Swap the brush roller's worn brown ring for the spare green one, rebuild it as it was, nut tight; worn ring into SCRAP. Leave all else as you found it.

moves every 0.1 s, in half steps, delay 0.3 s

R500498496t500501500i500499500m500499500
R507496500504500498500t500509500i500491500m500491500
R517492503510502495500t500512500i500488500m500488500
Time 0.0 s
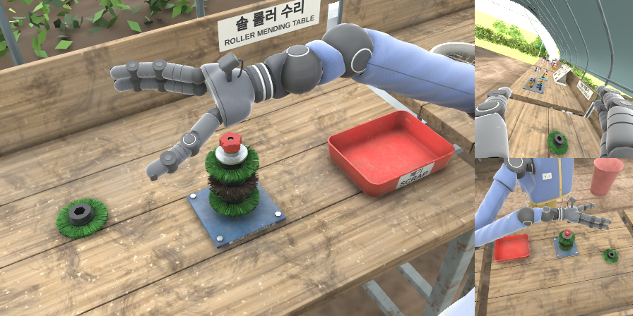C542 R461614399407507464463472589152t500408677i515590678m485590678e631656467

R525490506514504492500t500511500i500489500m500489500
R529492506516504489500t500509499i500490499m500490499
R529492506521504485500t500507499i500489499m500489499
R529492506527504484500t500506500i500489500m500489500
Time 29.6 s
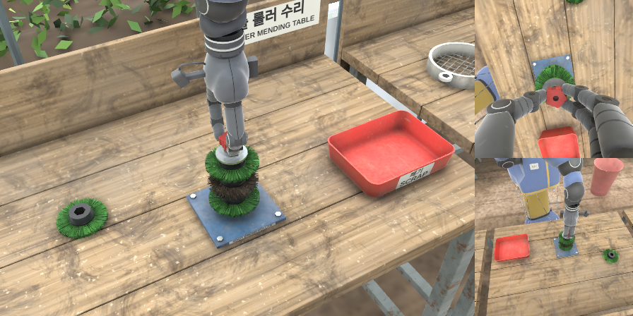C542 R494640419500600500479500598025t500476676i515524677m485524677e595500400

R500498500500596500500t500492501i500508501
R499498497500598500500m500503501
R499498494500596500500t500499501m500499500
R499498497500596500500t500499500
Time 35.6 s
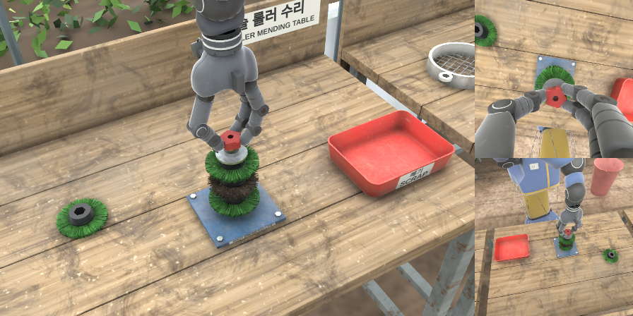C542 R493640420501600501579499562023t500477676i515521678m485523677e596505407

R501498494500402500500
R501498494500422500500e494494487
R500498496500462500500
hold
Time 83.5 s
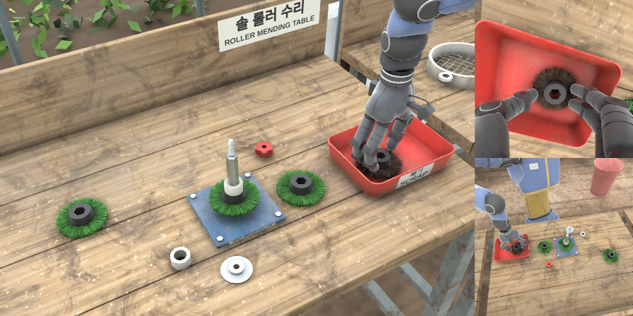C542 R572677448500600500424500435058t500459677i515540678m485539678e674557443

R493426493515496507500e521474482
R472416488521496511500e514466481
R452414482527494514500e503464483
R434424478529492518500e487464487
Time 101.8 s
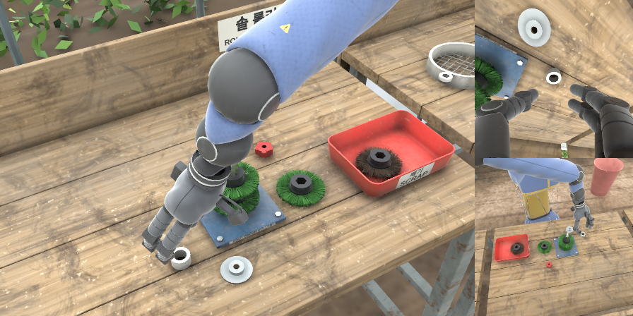C542 R470668389467593514443492418055t500461677i515538678m485538678e582540428

R498520499487500471500t500504500i500496500m500496500e450516478
R497524498488500474500t500499501i500500501m500500501e448518477
R497528498492500479500t500499500
R499528497496500488500
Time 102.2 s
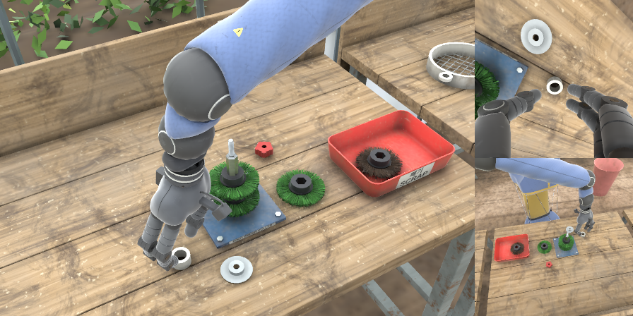C542 R470673389487599505442497419047t500465676i515534677m485534677e574543425

R501522498
R501510498
R499502497
R499500497
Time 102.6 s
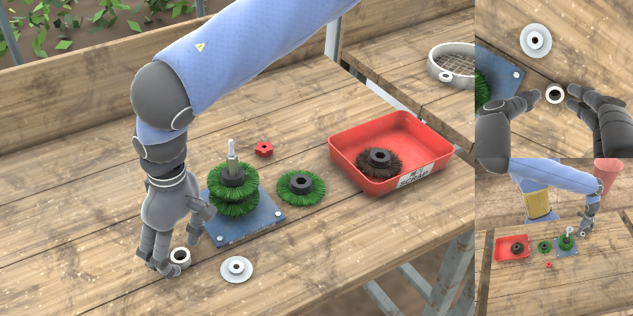C542 R470680389500600500442500419047t500464676i515534678m485534678e565547421

hold
hold
hold
Rt500508500i500491500m500491500
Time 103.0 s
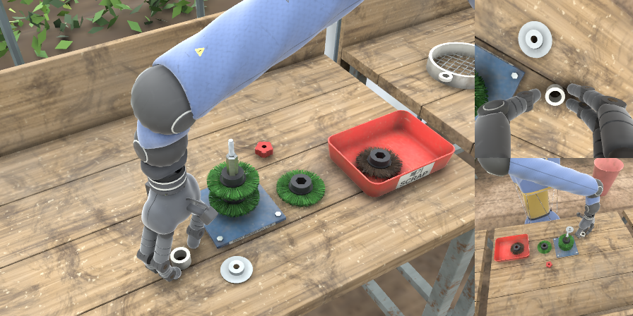C542 R470681389500600500442500419048t500464676i515534678m485534678e564548422

Rt500512500i500487500m500487500
Rt500512500i500487500m500487500
Rt500512500i500487499m500487499
Rt500501499i500498499m500498499
Rt500506497i500495497m500496497
Rt500511495i500492496m500493496
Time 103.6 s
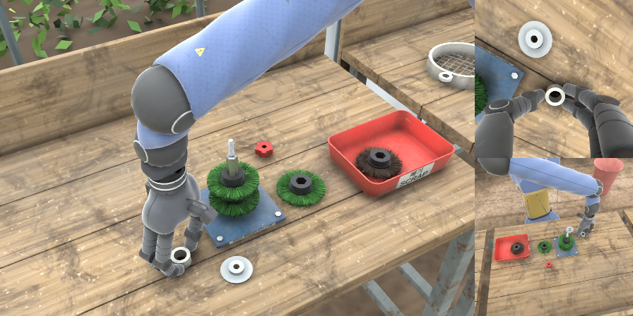C542 R470681389500600500442500419028t500474677i515524679m485524679e564548422

Rt500513495i500491497m500491497
Rt500513496i500490497
hold
hold
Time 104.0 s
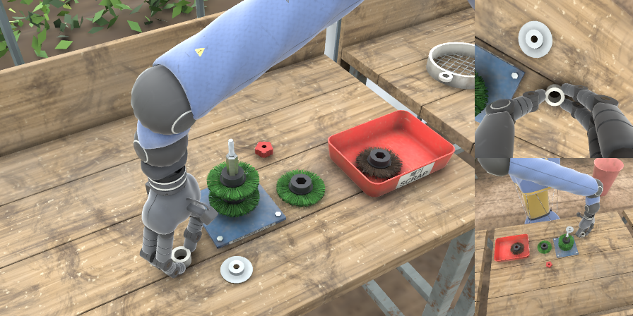C542 R470681389500600500442500419025t500475676i515522678m485522677e564548422

hold
R499482497
R501464498
R502442497e511468490
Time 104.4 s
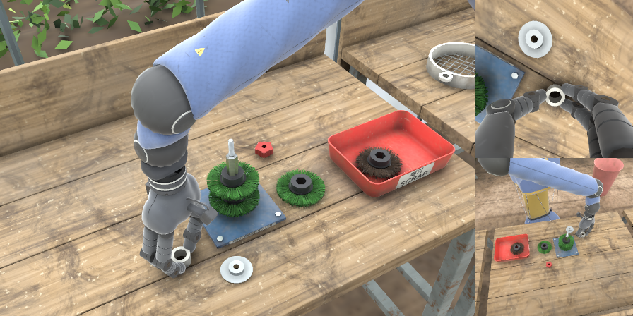C542 R470681389500600500442500419024t500476676i515522678m485522678e564548422

R502424497e514458485
R503408499e519452484
R504398505e527448484
R510394511e531448484
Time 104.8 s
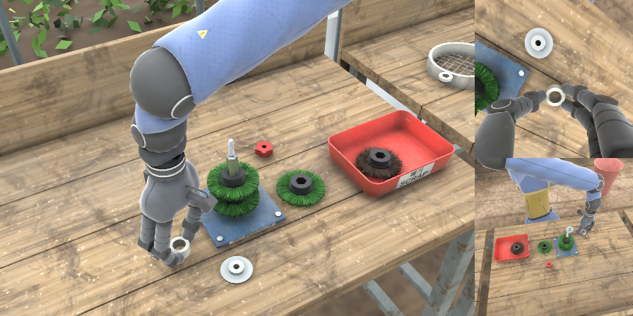C542 R470672389500600500442500419024t500476676i515522678m485522678e566544421

R515398517e535450486
R520404524e538454488
R526412530e540460492
R534426540e544466497
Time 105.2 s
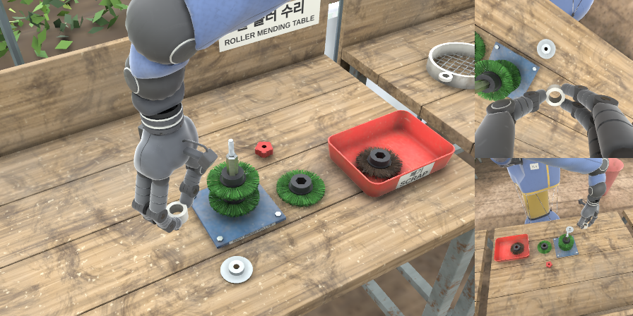C542 R472650391499600500442500419024t500476676i515522678m485522678e573531417

R539438548
R543456555
R548472563
R550488564e546496517
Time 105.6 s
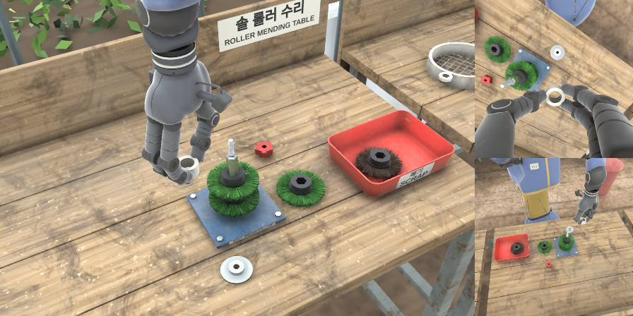C542 R478632399499600500442499419024t500476676i515522678m485522678e584521416

R548500558501500498500
R538516545
R528526531
R514528516501500498500
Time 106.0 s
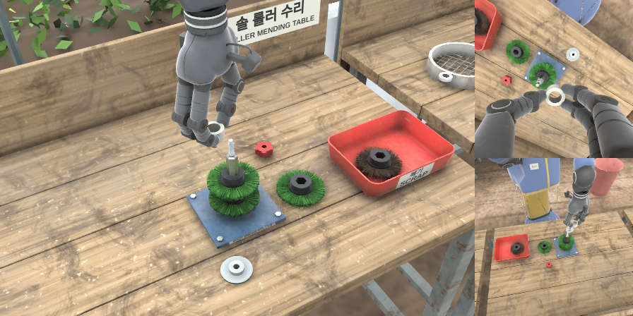C542 R489627414499600500442499419024t500476676i515522678m485522678e597518419

R504522505
R499510497
R500500496
hold
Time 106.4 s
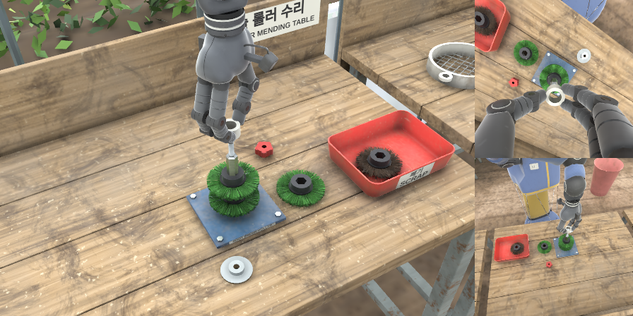C542 R494633420500600500442500419024t500476676i515522678m485522678e602521424

hold
R500500500
R500504500
R501510498
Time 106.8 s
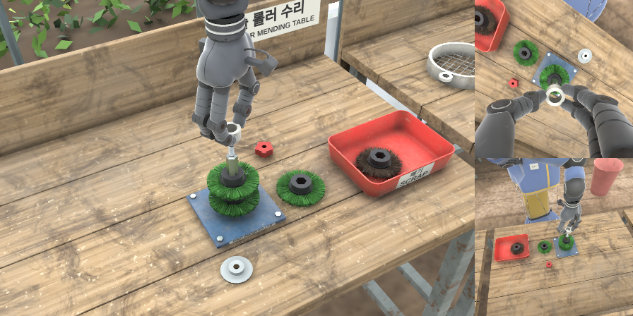C542 R495634420500600500442500419024t500476676i515522678m485522678e602522424

R502516497
R499524497
R499528497e492516509
R499532497e492516509
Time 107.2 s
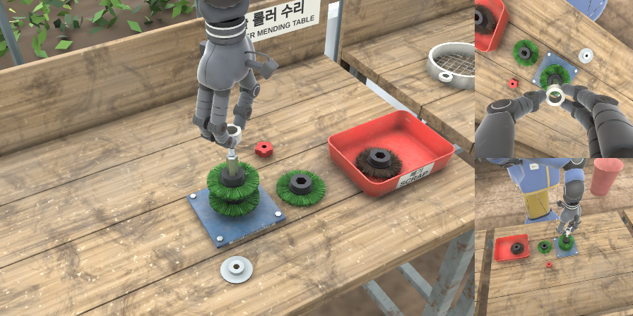C542 R495636420500600500442500419024t500476676i515522678m485522678e602523425

R500534496
R500536496
R499536497
R499534497
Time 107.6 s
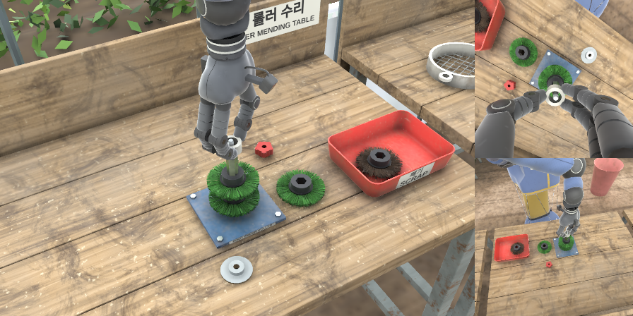C542 R495643420500600500442500419024t500476676i515522678m485522678e601526426

R499530497
R499524497
R501518498
R502508497e496506502
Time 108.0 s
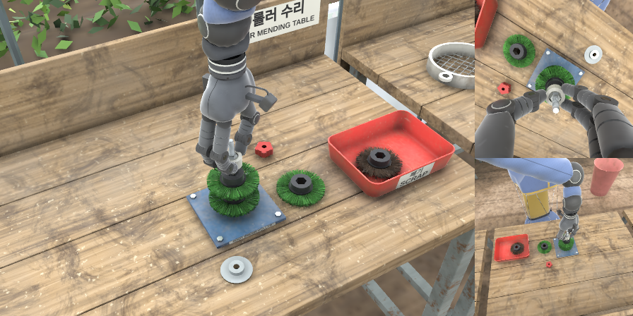C542 R495652420500600500442500419024t500476676i515522678m485522678e599531429

Re498500499
R499498497
hold
hold
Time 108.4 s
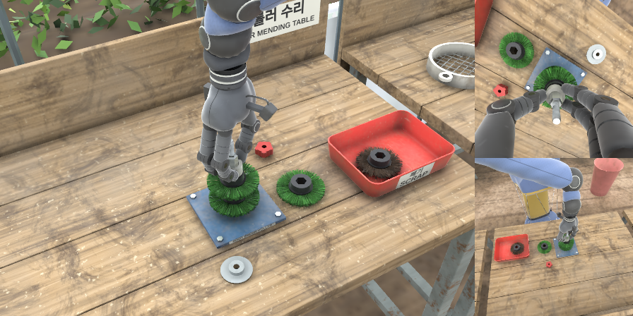C542 R495655420500600500442500419024t500476676i515522678m485522678e598533430

hold
Rt500506498i500495499m500495499
Rt500501500i500499500m500499500
Rt500498500i500501500m500501500
Rt500497500i500503500m500503500
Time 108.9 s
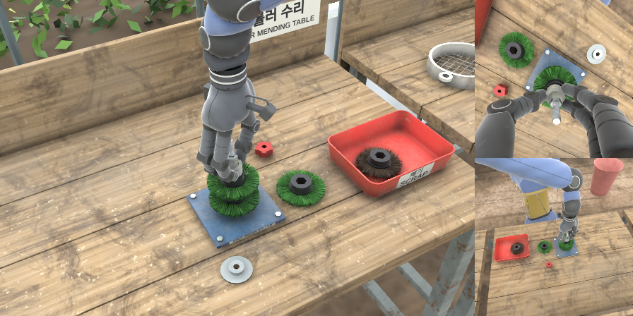C542 R495656420500600500442500419024t500476676i515522678m485522678e598533430

Rt500496500i500504500m500504500
Rt500492500i500509500m500509500
Rt500486500i500515500m500515500
Ri500512500
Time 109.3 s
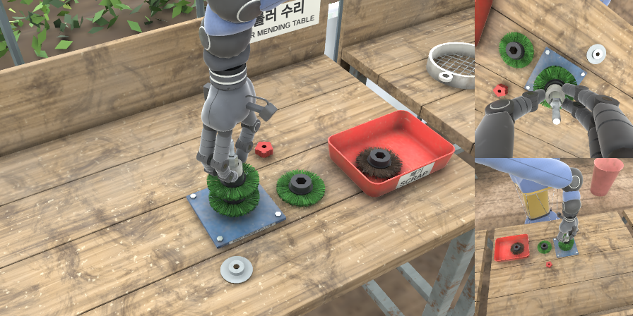C542 R495656420500600500442500419029t500474676i515525678m485524678e598533430

Rm500508500
hold
hold
hold
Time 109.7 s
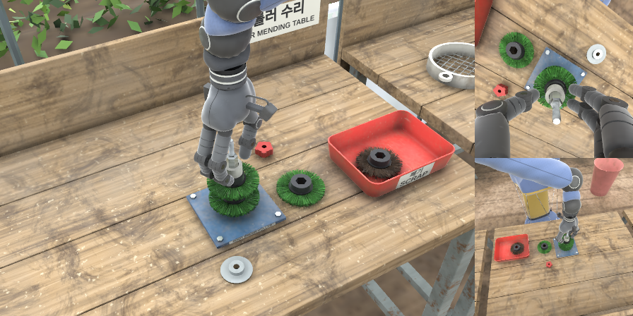C542 R495656420500600500442500419055t500461676i515538678m485538678e598533430

hold
R499496497
R500488496
R500474496502500501500
R502458497502500504500
R502448497505500508500
R502442497508500510500
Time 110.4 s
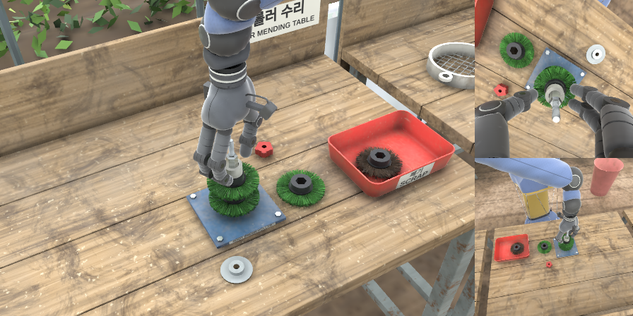C542 R495654420500600500442500419058t500459676i515539678m485539678e598532430

R502440497510500514500e536472492
R500440496512500515500e543472491
R501440494513500517500e545476495
R514444500514500518500e561482500
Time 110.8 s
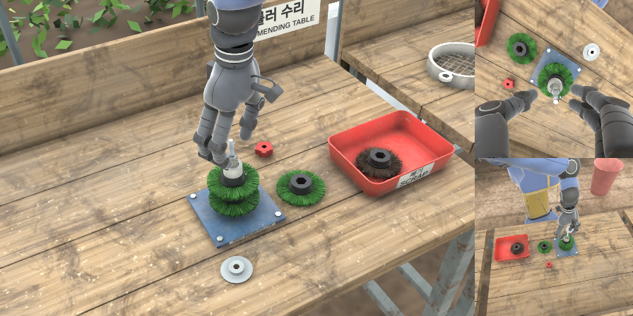C542 R495643420494600505442500419058t500459676i515539678m485539678e604528429

R537450509516498519500e581488506
R562466518517500518500e600498513
R584484524518500516500e612508518
R592508527515500510500e606520519
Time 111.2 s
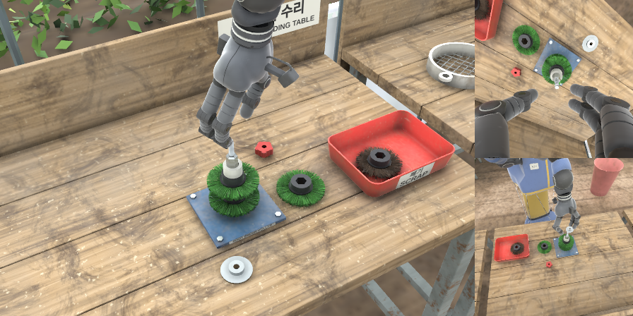C542 R497631421480597515442501419058t500459676i515539678m485539678e616521427

R587526526509500501500e583526519
R572544524e558532520
R558562520503500495500
R544578513
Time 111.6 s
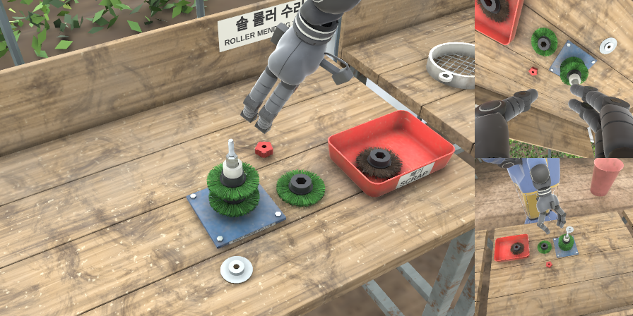C542 R515630427471592526442505419058t500459676i515539678m485539678e639522430

R531588507500500496500e504548528
R517584503e494556532
R507572500e493572541
R503556499e493562534
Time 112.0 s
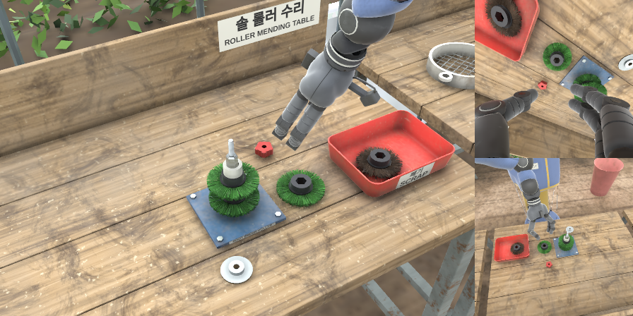C542 R527645431473592527442507419058t500459676i515539678m485539678e648530435

R501542498
R500524496
R499510494
hold
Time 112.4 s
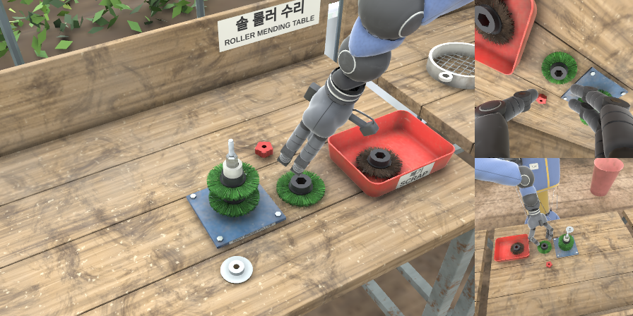C542 R529661432474593527442508419058t500459676i515539678m485539678e646542441

hold
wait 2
R498512499491500492500t500501500i500498500m500499500
R496526500483500482500t500505499i500495499m500495499
R494530501477500476500t500501500i500498500m500499500
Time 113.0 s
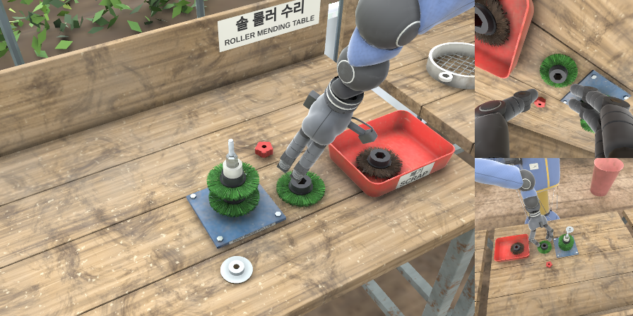C542 R529663432474593527442508419058t500459676i515539678m485539678e645544443

R496526500475500475500t500506499i500495499m500495499e455510505
R497528501474500477500t500501501i500499500m500499500e450512504
R497532501476500478500t500504500i500496500m500496500
R498532499485502486500t500499501i500501501m500500501
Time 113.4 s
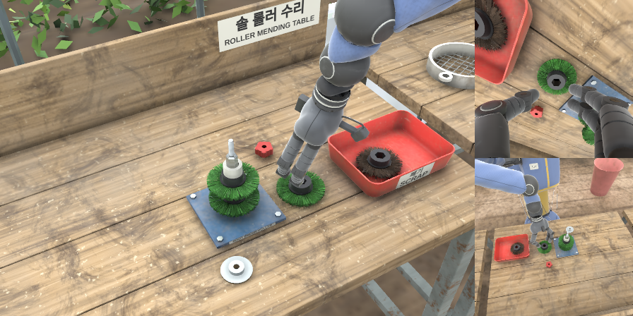C542 R528668432485597516443505418052t500462676i515536678m485536678e639546444

R499528497i500501500
R501514498
R502504497
hold
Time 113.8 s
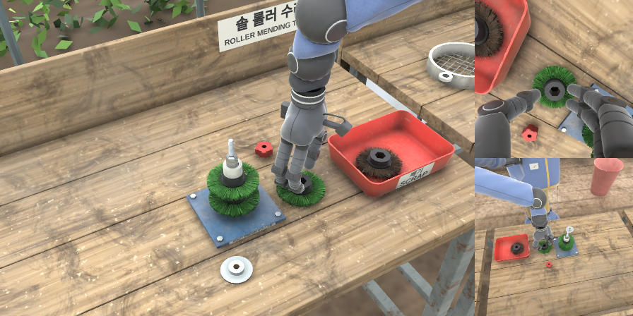C542 R528676432500600500443500418047t500464676i515534678m485534678e629549445

hold
hold
Rt500509500i500492500m500491500
Rt500512500i500488500m500487500
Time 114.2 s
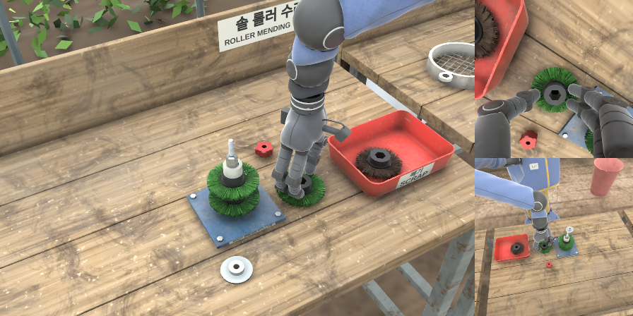C542 R528678432500600500443500418050t500463677i515535678m485535678e628550445

Rt500512500i500488500m500487500
Rt500513500i500488500m500487500
Rt500504498i500498499m500498498
R499498497t500509496i500495498m500494497
Rt500514494i500491496m500490495
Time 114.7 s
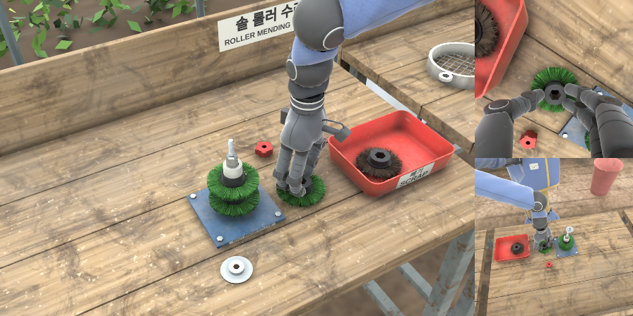C542 R528678432500600500443500418034t500471677i515528678m485526679e628550445

Rt500515494i500489496
Rt500515495i500488496m500488496
hold
hold
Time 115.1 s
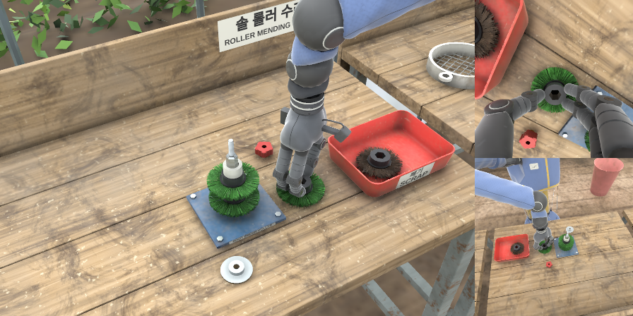C542 R528678432500600500443500418032t500472677i515528678m485526678e628550445

R499498497
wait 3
R499482497
R499464497
R499444497e507472488
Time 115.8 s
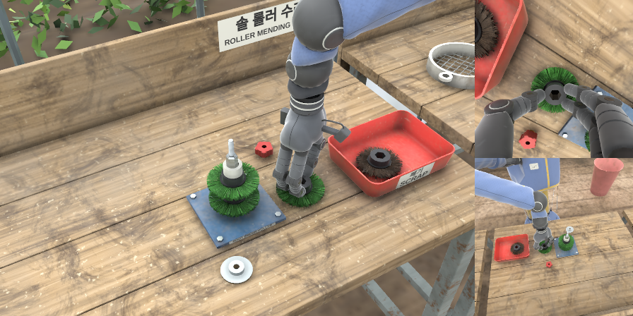C542 R528678432500600500443500418032t500473676i515528678m485526678e628550445

R500428496e511462483
R496410495e512460481
R493400493e509458478
R488398493501502498500e501454475
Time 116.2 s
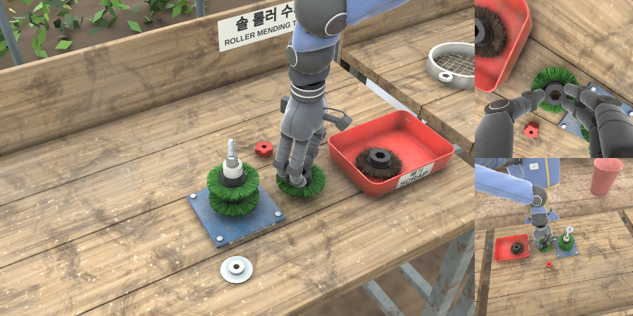C542 R528672432500600500443500418032t500473676i515528678m485526678e629547444

R482400491499504497500e493454474
R471402486e481450469
R463408484500502500500e472430454
R453420480e461434452
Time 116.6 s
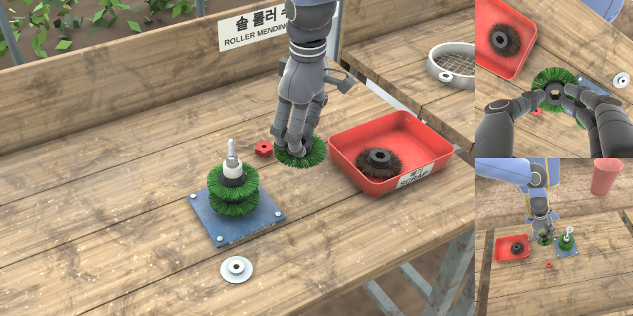C542 R526648431500600500442500419032t500473676i515528678m485526678e632536438

R445432478501502498500e451458465
R435454476500504500500e439478474
R427470473
R426488471500502500500
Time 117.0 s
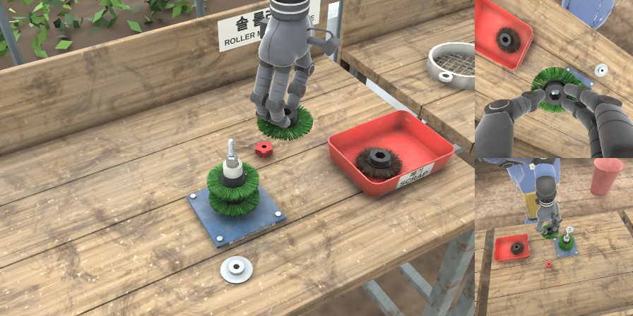C542 R517630428500600500441500419032t500473676i515528678m485526678e626522429

R431502471
R445516478
R463526484
R482526491e478514505
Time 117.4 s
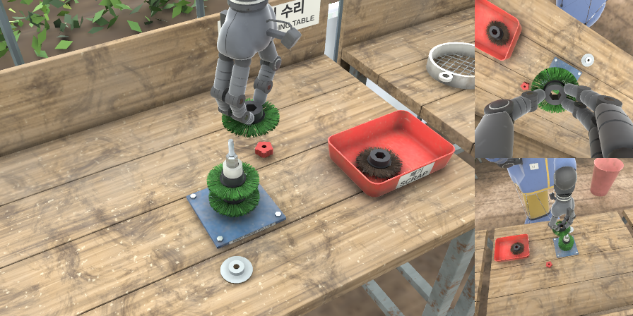C542 R501625423500600500439500421032t500473676i515528678m485526678e612518423

R494520494
R499510497
hold
hold
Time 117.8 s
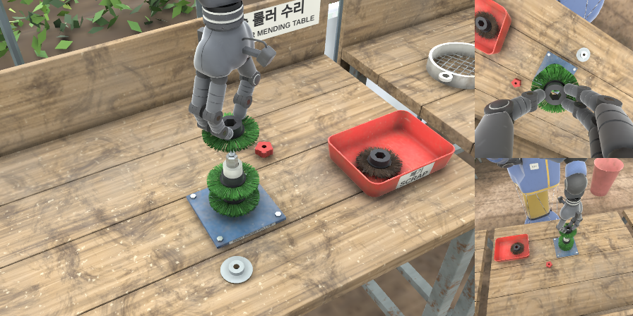C542 R494630420501600500439500421032t500473676i515528678m485526678e602520423

R500496496
hold
hold
R499498497500502500500
R501502498500504500500
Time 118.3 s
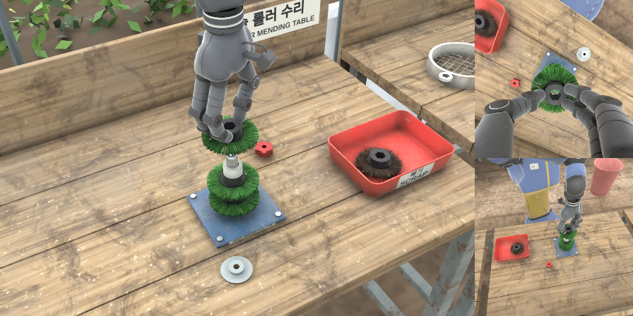C542 R494632420500600500439500421032t500473676i515528678m485526678e602521423

R501508498
R500512496
R500516496
R499520497
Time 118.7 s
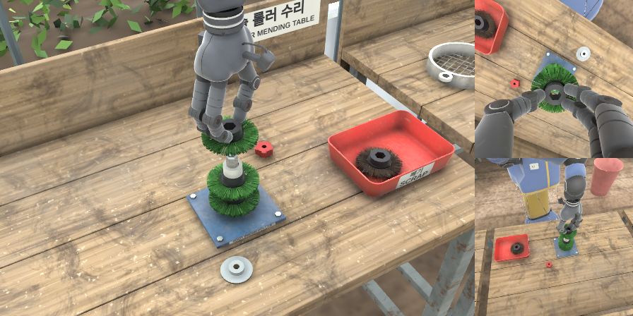C542 R494632420500600500438500422032t500473676i515528678m485526678e602522424

R499524497
R499526497
R499526497
R499526497
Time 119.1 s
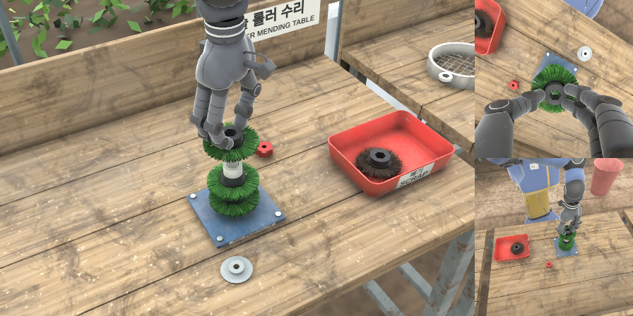C542 R494636420500600500438500422032t500473676i515528678m485526678e602524425

R499526497e493514507
R500524496
R500518496
R499512497
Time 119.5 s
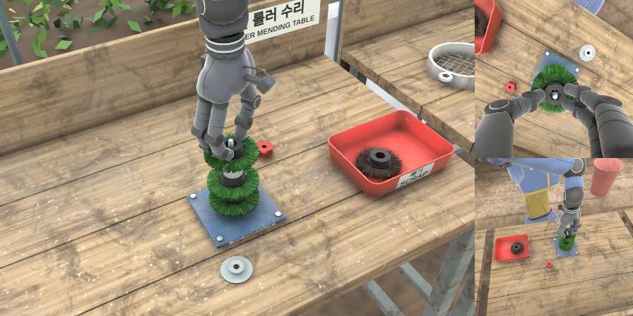C542 R494643420500600500438500422032t500473676i515528678m485526678e600528428

R499504497
hold
hold
R499498497t500507498i500494499m500494499
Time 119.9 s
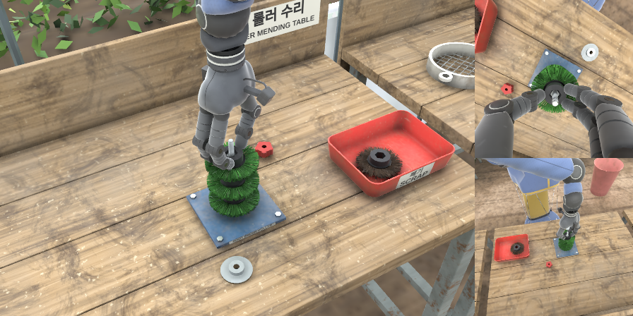C542 R494647420500600500438500422032t500473676i515528678m485526678e599529428

Rt500501500i500499500m500499500
Rt500499500i500502500m500502500
Rt500498500i500503500m500503500
Rt500497500i500504500m500504500
Rt500492500i500508500m500509500
